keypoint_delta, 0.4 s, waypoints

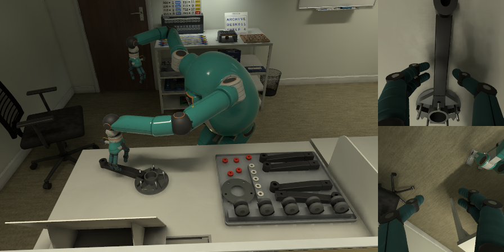R -357 680 1553, -1 100 0, 79 0 -61, 67, tips 0 -43 145, 12 41 147, -12 42 147. L -343 816 892, -1 100 0, 41 0 91, 44, tips 0 31 146, 12 -30 147, -12 -30 147. Base. Camera 872, -2 56 83, 100 3 0

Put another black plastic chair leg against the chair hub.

R500500500497500503504500497t500500500i500500500m500500500 L575411430523499495482499504t500504500i500496500m500496500
